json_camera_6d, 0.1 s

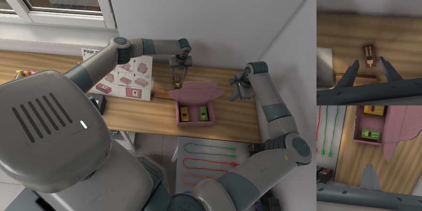R 408 -35 979, 0 43 90, -2 -90 43, 0. L 131 -196 1173, 0 43 90, 100 -8 4, 68. Base. Camera 1056, 0 -43 -90
{"right": {"position": [0.408, -0.035, 0.979], "rotation": [-1.000, 0.019, -0.013, -0.023, -0.902, 0.431], "gripper": 0.000}, "left": {"position": [0.131, -0.196, 1.173], "rotation": [-0.089, -0.898, 0.430, 0.996, -0.079, 0.041], "gripper": 0.068}, "base": [0.000, 0.000, 0.000]}

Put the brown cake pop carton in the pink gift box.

{"right": {"position": [0.409, -0.035, 0.979], "rotation": [-1.000, 0.019, -0.014, -0.023, -0.902, 0.432], "gripper": 0.002}, "left": {"position": [0.131, -0.178, 1.207], "rotation": [-0.080, -0.899, 0.430, 0.997, -0.071, 0.038], "gripper": 0.067}, "base": [0.000, 0.000, 0.000]}
